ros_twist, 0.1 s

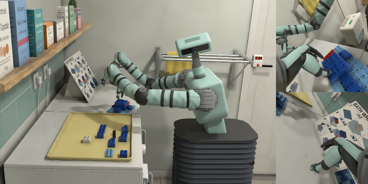R 639 -414 926, -1 0 -100, 86 51 -1, 64, tips 13 1 104, 18 78 105, 3 78 105. L 551 -123 925, 0 0 -100, 36 93 0, 28, tips 13 -12 104, 13 -67 106, 6 -36 60. Base. Camera 497 1696 1527, -3 -95 -30, -100 2 4

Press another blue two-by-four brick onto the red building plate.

right_twist: {linear: {x: 0.000, y: 0.000, z: 0.000}, angular: {x: 0.00, y: 0.00, z: 0.00}}
right_gripper: {position: 0.064}
right_thumb: {thumb_x: 0.000, thumb_y: 0.000, thumb_z: 0.000}
right_index: {index_x: 0.000, index_y: 0.000, index_z: 0.000}
right_middle: {middle_x: 0.000, middle_y: 0.000, middle_z: 0.000}
left_twist: {linear: {x: -0.018, y: -0.052, z: -0.009}, angular: {x: 0.00, y: 0.00, z: 0.00}}
left_gripper: {position: 0.031}
left_thumb: {thumb_x: -0.008, thumb_y: -0.051, thumb_z: 0.000}
left_index: {index_x: -0.008, index_y: 0.062, index_z: -0.001}
left_middle: {middle_x: 0.000, middle_y: 0.000, middle_z: 0.000}
cmd_vel: {linear: {x: 0.000, y: 0.000}, angular: {z: 0.00}}
